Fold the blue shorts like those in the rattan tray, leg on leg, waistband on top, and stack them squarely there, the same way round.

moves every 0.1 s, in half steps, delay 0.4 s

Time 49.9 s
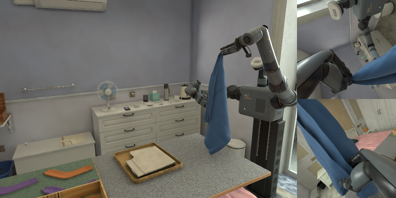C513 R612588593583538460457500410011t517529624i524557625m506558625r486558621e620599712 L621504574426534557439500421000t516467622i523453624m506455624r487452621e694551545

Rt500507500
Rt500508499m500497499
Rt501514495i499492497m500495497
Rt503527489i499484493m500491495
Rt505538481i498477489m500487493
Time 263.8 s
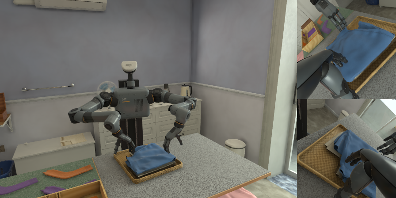C513 R459649542485599492587517546089t516494624i528599625m506601625r483599621e375602584 L540644545522597509592477531089t517506623i528400624m506400624r483401621e581596629

R486460523504500494500 L528464549497496510500e524468559
R484462524504500494500e473480518 L528468547499496507500
R484464524504502494500 L525472546498498505500
R484466524502502495500 L523474547499496507500
R485470528503504497500 L526478548499496507500
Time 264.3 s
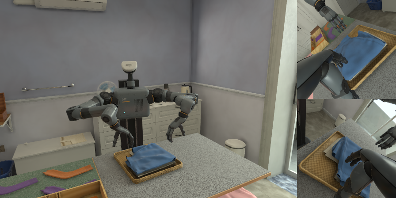C513 R457638546489599494589512544089t516494624i528599625m506600625r483599621e371598586 L546631555514599504593486533089t517506623i528401625m506401624r483401621e588591642

R485468528503504497500 L528478547500496504500
R483470528503504497500 L527478550500496504500
R480472530503504497500 L525478550500496504500
R479474532503504497500 L526482552498494505500
R479474532502504495500 L528484553498494505500
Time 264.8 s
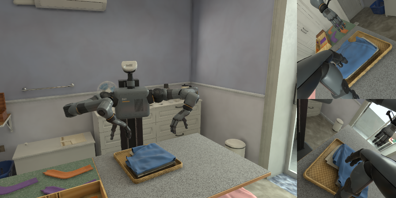C513 R453628553494600497590507543089t516494624i528599625m506600625r483599621e364593591 L553624568507600502593492537089t517506623i528401625m506401624r483401621e592581659

R480478532503504497500 L527488551500496504500
R483482528503504497500 L523492545500498504500
R487486522 L518496534500498504500
R491490515502502499500 L514498524
R494496507 L508498514
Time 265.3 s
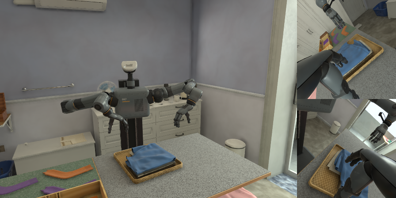C513 R448621561498600498592502540089t516494624i528599625m506600625r483599621e356588598 L560619582503600500591497541089t517506623i528401625m506401624r483401621e589567676

hold
R500500500
L500500500500498500500
hold
hold
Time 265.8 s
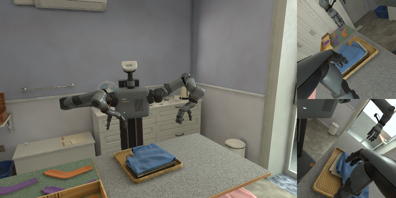C513 R445617567500600500593500538089t516494624i528599625m506600625r483599621e352584604 L564617590500600499591500542089t517506623i528401625m506401624r483401621e584557684

hold
hold
hold
hold
hold
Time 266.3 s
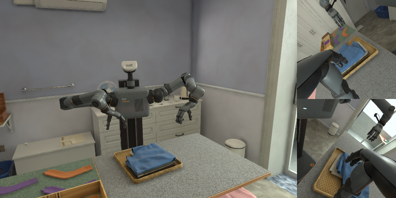C513 R445617567500600500593500538089t516494624i528599625m506600625r483599621e352584604 L564617590500600500590500543089t517506623i528401625m506401624r483401621e583556684

hold
hold
hold
hold
hold
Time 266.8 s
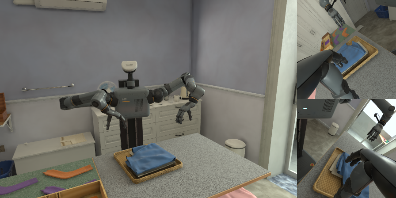C513 R445617567500600500593500538089t516494624i528599625m506600625r483599621e352584604 L564617590500600500590500543089t517506623i528401625m506401624r483401621e583556684

hold
hold
hold
hold
hold
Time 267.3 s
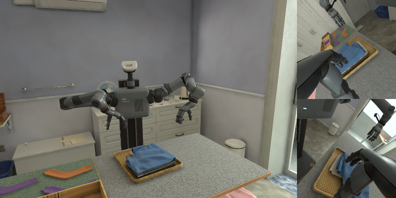C513 R445617567500600500593500538089t516494624i528599625m506600625r483599621e352584604 L564617590500600500590500543089t517506623i528401625m506401624r483401621e583556684

done
